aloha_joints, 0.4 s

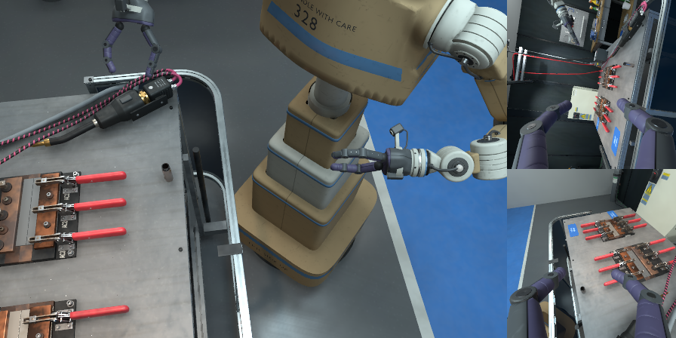R joints -12 139 -16 135 12 -7 -151, 424 -312 387, 69 38 -62, 44 -89 -5, 69, tips 0 -48 146, 0 39 147. L joints -24 34 21 139 -53 10 61, 301 173 321, 52 -84 -12, -27 -3 -96, 69, tips 0 47 146, 0 -38 147. Torso joints 592. Camera 823 324 1163, -41 -29 -87, -60 80 2
[-0.424, 0.588, 0.374, 2.423, -0.929, 0.176, 1.060, 0.55, 0.000, 0.047, 0.146, 0.000, -0.038, 0.147, -0.205, 2.429, -0.286, 2.357, 0.215, -0.130, -2.641, 0.55, 0.000, -0.048, 0.146, 0.000, 0.039, 0.147, 0.592]

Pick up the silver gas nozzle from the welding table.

[0.077, 0.558, -0.027, 2.397, -1.040, -0.045, 0.780, 0.39, 0.000, 0.036, 0.146, 0.000, -0.029, 0.146, -0.271, 2.533, -0.016, 2.320, -0.015, -0.059, -2.448, 0.40, 0.000, -0.037, 0.146, 0.000, 0.030, 0.146, 0.592]
